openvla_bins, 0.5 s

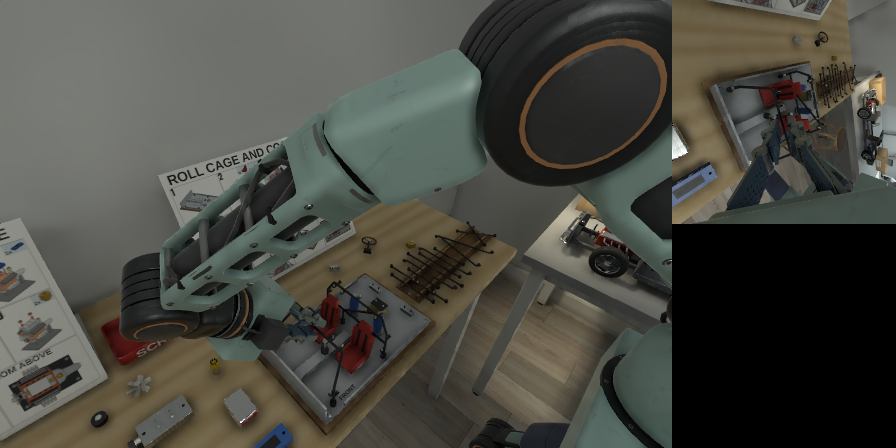R -42 165 566, 45 34 83, 55 -83 4, 13. Base. Camera 596, 4 -81 -59

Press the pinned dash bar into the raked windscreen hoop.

183 84 158 100 110 150 24 128 128 128
